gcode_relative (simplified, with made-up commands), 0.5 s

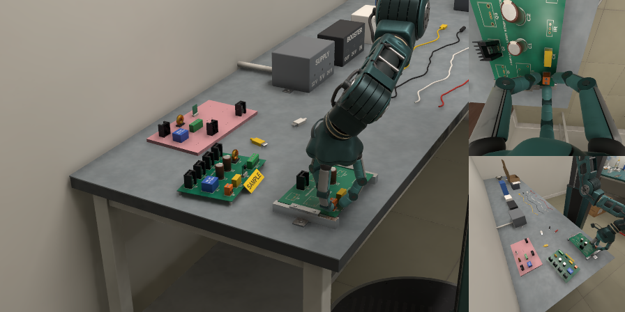R 184 350 42, 2 -2 -100, -75 66 -3, 20, tips 0 -20 152, 18 10 152, -13 7 152. Base. Camera -13 1522 763, 27 -84 -47, -96 -29 -4

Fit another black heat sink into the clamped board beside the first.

G91 G1 X31.5 Y25.4 Z71.3 A17.4 B-6.1 C-1.4 S33.6
M100 (thumb) 0.0 -3.9 -0.1
M100 (index) 3.0 2.0 0.0
M100 (middle) -3.0 2.0 0.0
